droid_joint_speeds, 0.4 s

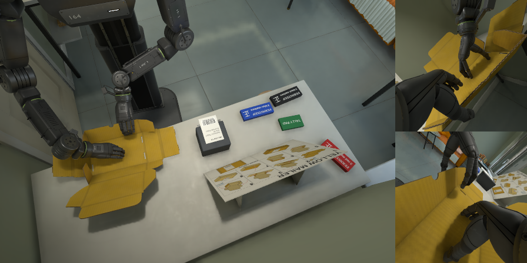R joints 16 27 -39 76 71 -61 -78, 411 -129 773, 1 1 -100, 1 100 1, 81, tips 12 -8 104, 18 85 106, 3 91 104, -11 90 102, -23 88 86. L joints -2 13 -67 98 -46 -62 74, 320 -40 806, 25 -4 -97, -96 14 -26, 55, tips 13 -8 105, 17 -77 107, 3 -75 105, -11 -76 102, -23 -78 91. Torso joints 852. Base. Camera 792 156 1740, -37 9 -92, 23 97 0

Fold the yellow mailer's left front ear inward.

[0.00, 0.00, 0.00, 0.00, 0.00, 0.00, 0.00, 0.16, -0.001, -0.024, -0.002, 0.000, 0.013, -0.004, 0.001, 0.009, -0.003, 0.000, 0.000, 0.000, 0.000, 0.000, 0.000, 0.03, -0.01, 0.02, 0.00, 0.04, 0.00, -0.03, 0.39, 0.000, -0.011, 0.000, 0.000, 0.006, 0.002, 0.000, 0.016, 0.000, 0.000, 0.017, 0.000, 0.000, 0.026, 0.002, 0.000, 0.000, 0.000, 0.000]
